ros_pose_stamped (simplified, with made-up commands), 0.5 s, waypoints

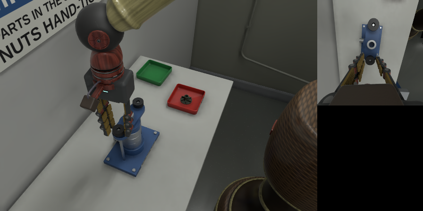R 534 433 172, 0 1 -100, -95 -31 0, 39. Camera 229 692 670, 39 -56 -73, -82 -57 0
pose: {position: {x: 0.5344, y: 0.4325, z: 0.1724}, orientation: {x: -0.808, y: 0.589, z: 0.001, w: 0.003}}
gripper: {position: 0.0394}

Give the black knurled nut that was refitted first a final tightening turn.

pose: {position: {x: 0.5343, y: 0.4329, z: 0.1817}, orientation: {x: -0.808, y: 0.589, z: 0.001, w: 0.003}}
gripper: {position: 0.0429}
